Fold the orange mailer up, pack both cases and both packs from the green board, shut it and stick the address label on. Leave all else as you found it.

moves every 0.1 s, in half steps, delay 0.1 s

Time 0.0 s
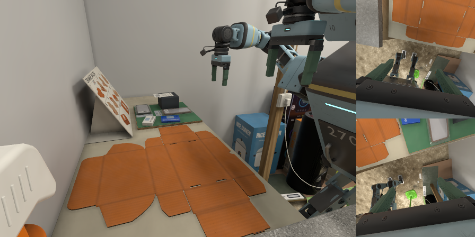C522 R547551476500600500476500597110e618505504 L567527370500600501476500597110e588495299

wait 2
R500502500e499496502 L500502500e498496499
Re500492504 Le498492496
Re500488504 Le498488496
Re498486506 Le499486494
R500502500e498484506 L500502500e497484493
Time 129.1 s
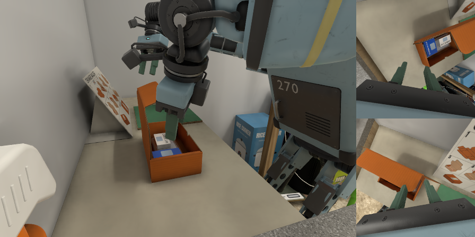C522 R468530417482592465415503552044e520499498 L494546337487592537539471587045e576501296

R456502553495424504500e489540483 L467492510496558524500
R460506550493426503500 L465490510495558526500
R462524547493430503500 L465494510497560527500
R467548543495436504500 L465500513497560527500
R481576519498458503500 L465516520496554524500
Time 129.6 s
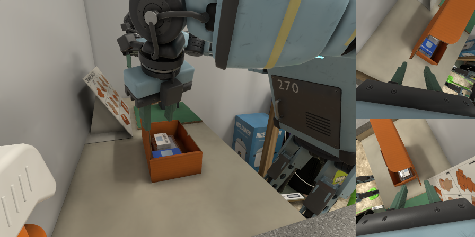C522 R456533431508589456401502487044e517506492 L485544340487590542584488553045e568503304

R497592493 L469534530497544519500
R504586479 L479542529500526512500
R505562477 L489540521
R504532483 L496526509
R503510492
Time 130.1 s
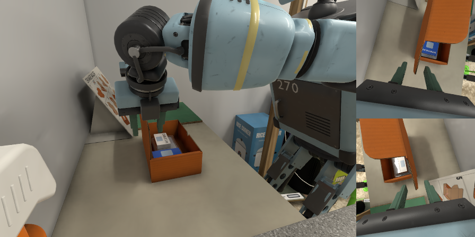C522 R456553428513589457403501474044e516516489 L479553347488589544596499528045e562509313

hold
L502500501
hold
R500500500500500500460 L500500500500500500460
R501500498500500500460 L499500502499500502460
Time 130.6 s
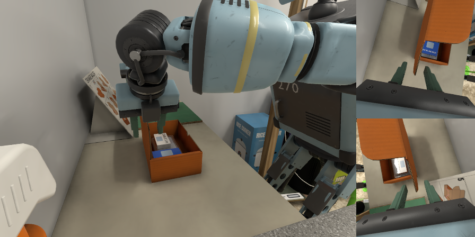C522 R456553428512589457403501474044e516517489 L479553347488589544596499529045e562510313

R501498498500500500460 L500500504499500502461
R501498498500500500472 L501498506500498500500
R502498497
R502500497500506500500 L505498503500492500500
R507500497500514500500 L508500505500484500500e517490473
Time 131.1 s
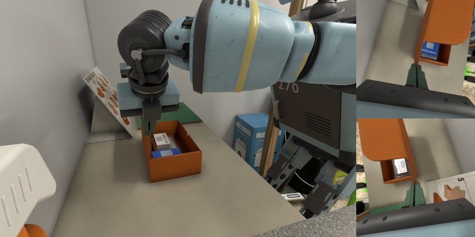C522 R456553428512589457403501475002e516517489 L479553347487589543595499530002e562510312

R512500496500528500500 L516500508499468502500
R516500494500540500500 L523498512499450502500
R520498491500550500500 L530498517500440500500e543466449
R521498490500554500500 L529498521500436500500e537452465
R522500488501556498500 L529500526500432500500
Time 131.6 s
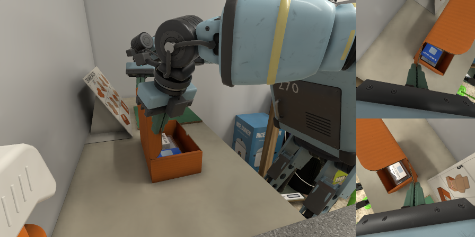C522 R460553427496589455400500509002e519519500 L485553350470589534575500566002e570505301

R523500484501556498500e510490525 L525500528500432500500
R520500480501556498500e506486516 L520498527499432502500
R520500477501556498500 L516498530499432502500
R520500477501558498500 L514498533500432500500
R518500471501560498500 L509498534499428502500e471460560
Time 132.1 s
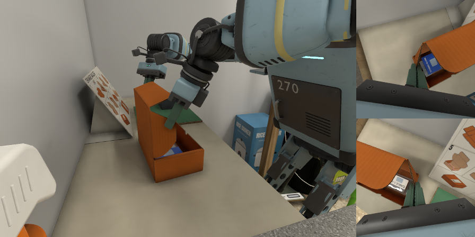C522 R465553423473589464420500559002e522517507 L491553356456589509519500598002e573493301

R516500468501562498500 L505498537499424502500e465464573
R515500469500560500500 L499498535499430502500e467474574
R514500471500552500500 L495500530498442503500e469484570
R516502479497536505500 L499502523497458508500
R519506489492522512500 L506504520495476516500
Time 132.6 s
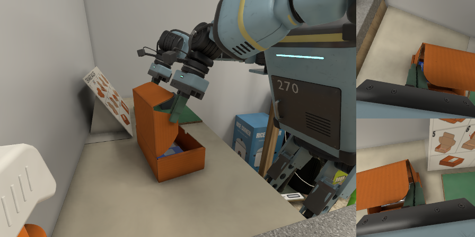C522 R469553416457589483463499593002e518514499 L492553364459589480457500590002e565485318

R526522500488510523500 L519518519487490527500
R532524509483502537500 L529522521481498540500
R538532515482500546500 L535530520480502546500
R536538514481498547500 L533534519478502548500e481506547
R531540511482498546500 L529538518478502548500e472520561
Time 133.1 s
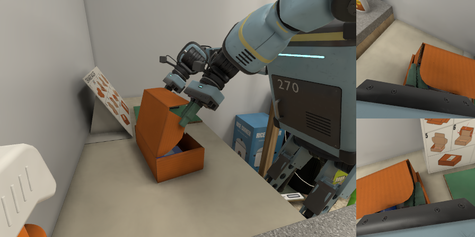C522 R476559419431568476470504595002e522521507 L499559368436569466450497587002e563483325

R527542510483498544500 L525540516480502546500e466546556
R522536507488498537500e516532513 L519534515482502539500e469562540
R517530504490498530500e517540511 L514528511488502530500e475566524
R512518500496498517500 L507518507492502519500e485546512
L503508507
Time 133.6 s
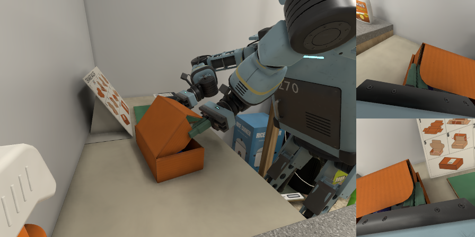C522 R482568421413537467467508594002e529534515 L504568371418538458452493587002e556494336

hold
R500502496503500499500
hold
hold
L501498506499502502540
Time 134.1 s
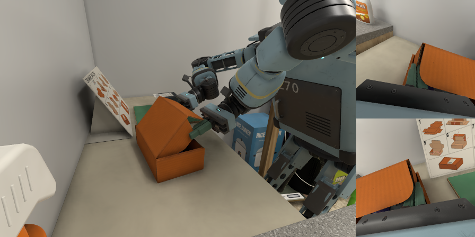C522 R482568421413536467467508594002e529536516 L505568371417536457452493587002e555497337

L508496510499502502540
L529490521499502502540
R501500498502500501500 L553484529500502500540
L573476538500502500540e498490525
L577466540498504496540e501480532
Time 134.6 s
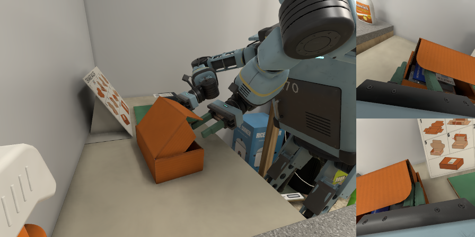C522 R483568421413536467467507594002e529536515 L513566376417536458453493588053e555497339

L553452529489528476540e520438484
L523438515482552455535e551396426
L508436505478562445500
L506444506478562445500
L495452508481556452500e570434426
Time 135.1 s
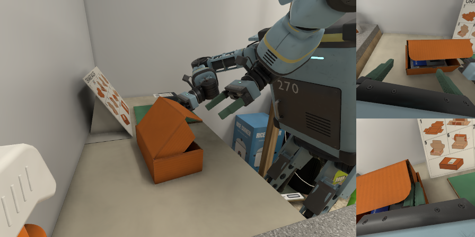C522 R483568421413536467467507594002e529536515 L523552381421560483491516598110e564479329

L482472510483550456500e552454457
L473482509486546460500e532474476
L470488506486544462500e513496484
L464490508486544462500e493516493
L460498507485544461500e473534504
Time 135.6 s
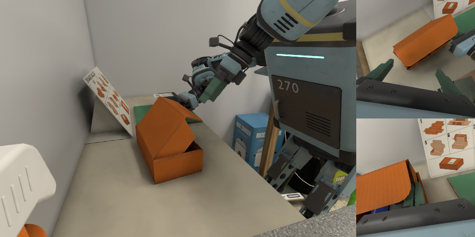C522 R483568421413536467467507594002e529536515 L517545384447585503542523588110e576468317

L457498508485544461500e458558506
L455498507483546460500e446572520
L455500504482550458500
L457520508483548460500
L456552512485544464500
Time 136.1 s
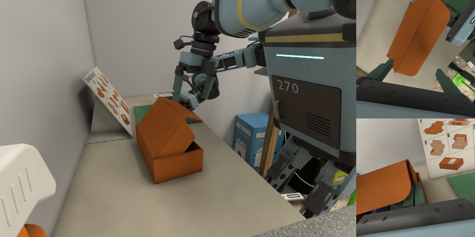C522 R483568421413536467467507594002e529536515 L505544386485599504581510558110e565482322

L466572512490530475500
L482570510495514490500
L493548503
L499522502
L498504499
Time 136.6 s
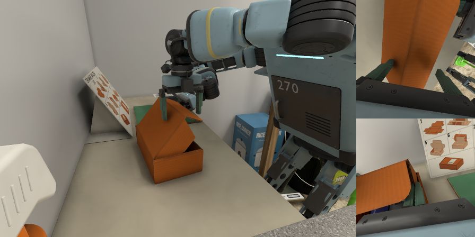C522 R483568421413536467467507594002e529536515 L500559388500600500591500541110e556497336

hold
R500500500500500500528
L497504498500502500500
R503498502 L494512494501506498500e500504500
R519494508 L494512494501506498500e500504500
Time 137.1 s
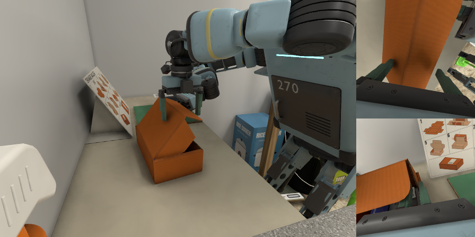C522 R483568421413536467467506594024e529536515 L499560388500600499591501540110e555497336

R538490515 Le500502500
R532490528
R507492545 L502502501
R478498564 L508508503
R457502577 L515516507
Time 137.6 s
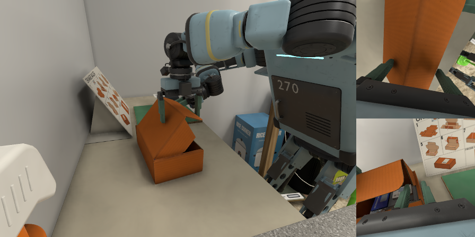C522 R487566429413536467467507594030e533535521 L499561387500600500592500539110e555497336

R461500563e539472549 L519522508
R480500530 L521526509
L515522507
L508514503
hold
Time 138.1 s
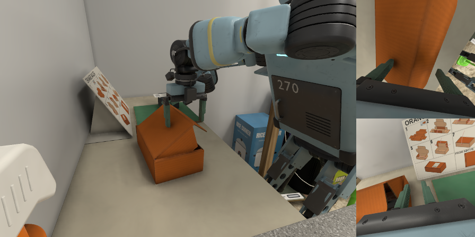C522 R481566439413536467467507594030e541530532 L502566389499600500592501539110e555498334

hold
L500504500500500500460
L497504498499500502460
R500500500 L492506497498500506460
L484506495496500509460
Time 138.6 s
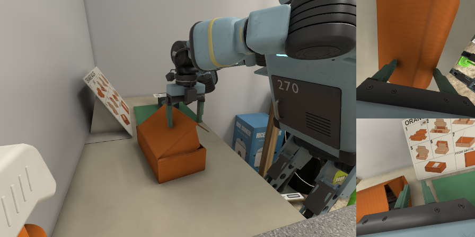C522 R481566439413536467467507594030e541530532 L502566389498600499592503539088e556498334

L479506491494500513500
L478506490492502516500
L479508491494502517497
L489516495492500519500e502490501
L500528500491500521500e502486504
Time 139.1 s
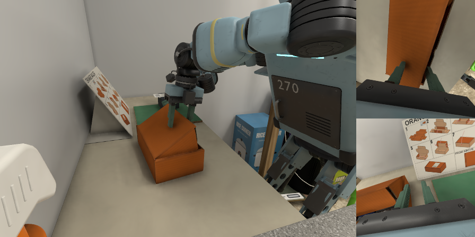C522 R481566439413536467467507594030e541530532 L497568387484598494591518538053e556497334

L507534504490500522500
L508536503491500521500
L503524502
L502510501
L500504500500500500500
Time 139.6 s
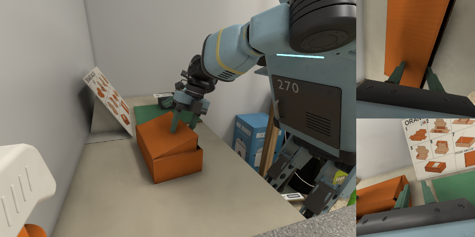C522 R481566439413536467467507594030e541530532 L498574387468594487587534536053e556495335

hold
hold
R487506535512526489500 L503500492503500492527
R476510570524550478500 L509500487505500484500
R474510584530560472500 L515504491510500478500
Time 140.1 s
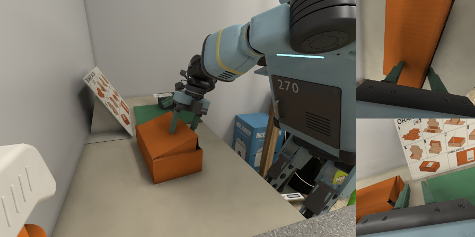C522 R479567444412542480479503598030e540530531 L499575386472595488588531537069e556495334

R479510587530562472500e461488458 L519508503511500476500
R482510586530562472500e460488455 L515514507508500481500
R484508587533562471500 L511522505505500489500
R486506584533560471500 L507526504502500494500
R487504580530560472500 L505526503
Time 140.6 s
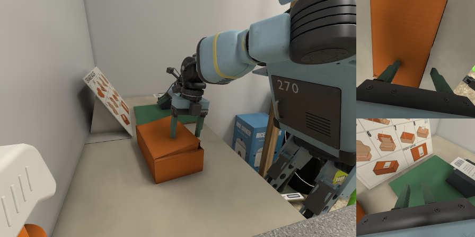C522 R473570467432560541531472591030e530528520 L502578387486599495591515538080e556500332

R490504570526554474500e470478454 L503522502
R492502559524546478500e468446453 L502518501
R492498557525546480500e469432449 L502514501
R492500564527552477500e469438434 L502512501
R491502568528556475500e471456424 L502504501
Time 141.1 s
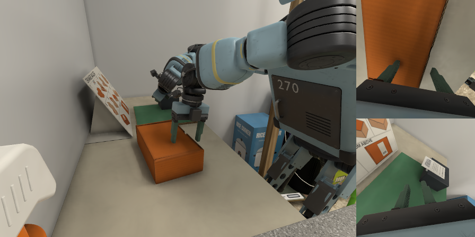C522 R471571485475555580558443558030e522519507 L503581387486599494591515538081e555502332

R491506561524550478500e473484423 L502486501
R493512555523544479500e480510428 L502468501
R494522542517534485500e486526436 L500448500e508470498
R498540525507518493500 L502434501e510462495
R500540512502506497500 L500440500e509466497
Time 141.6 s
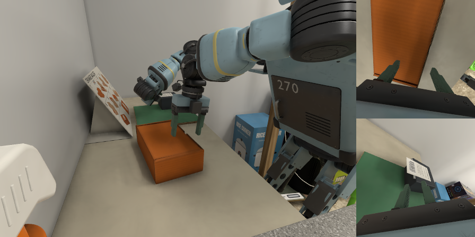C522 R468574500519538591562424519030e516516487 L503573387487599494591514538080e556499332

R500524504 L500470500e506482499
hold
hold
hold
hold
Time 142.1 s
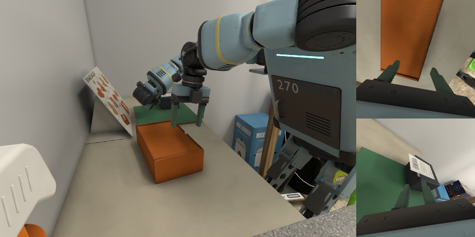C522 R468579501520537591562423517030e515521485 L503567387487599494591514538080e557494332

R496496536499500502510
R490494570
R488494581502500501500
R486496570
R488498552
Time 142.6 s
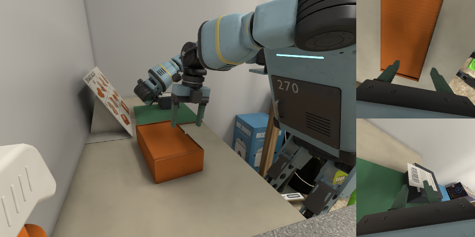C522 R466578514520537591562424517040e516520491 L503567387487599494591514538080e557494332

R492498535
R496500517
hold
hold
hold
R498484499500500500460
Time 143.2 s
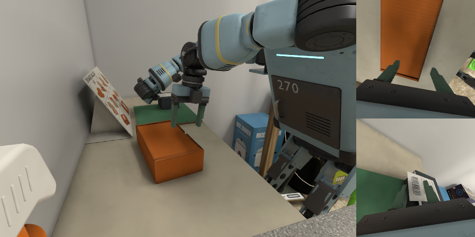C522 R465578520520537591562424517040e517521494 L503567387487599494591514538080e557494332

R498472499
R498476499
R500490500
hold
R500498500
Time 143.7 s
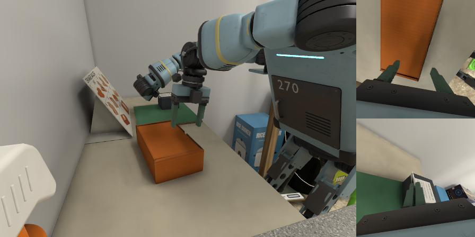C522 R465573520520537591562424517000e517518495 L503567387487599494591514538080e557494332

hold
hold
hold
R500494500e499488497 L489498498504500500460
R500480500500498500500 L480496494507500500460
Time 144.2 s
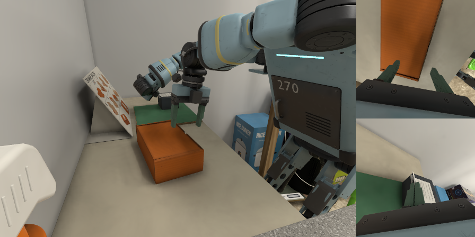C522 R465573520520537591562424517000e517518495 L503567387487599494591514538080e557494332

R496442500500486500500 L477494492508500498460
R488408497500470500500 L477494492509500501460
R480408487501450498500 L477494492509500501460
R474428474502434497500 L477494492507500500472
R476456456505428496500e535458556 L476494494507500500500
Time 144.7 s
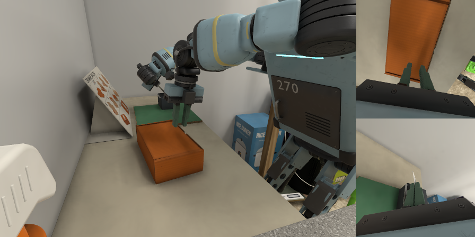C522 R462557519500537593556423530000e521503504 L497566385487599502591511539014e557497330

R481478440508426495500e534490558 L477496495507502500500
R488490430510426495500e531516556 L476496494509502501500
R492492428510428495500e534526558 L476494494509500501500
R495490423510428495500e533534555 L476492494507500500500
R497492417509426497500e536534552 L477492495507500500500
